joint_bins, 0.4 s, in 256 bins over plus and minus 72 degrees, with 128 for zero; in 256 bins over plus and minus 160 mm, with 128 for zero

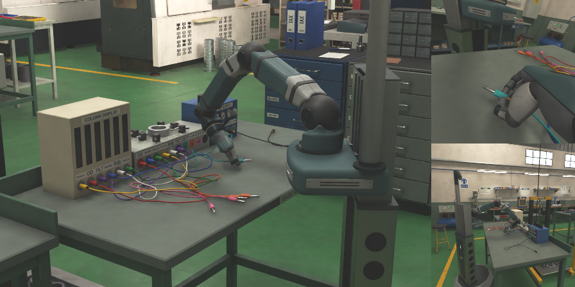R joints 51 61 76 89 -136, 299 -353 12, -51 -4 -86, -8 100 0, 0, tips 18 36 105, 19 57 107, 7 44 66. Torso joints 665. Base. Camera 294 1942 767, 4 -96 -28, -100 -4 0

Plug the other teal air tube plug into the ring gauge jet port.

141 112 152 119 129 0 127 120 134 126 135 135 128 129 126 128 128 128 128
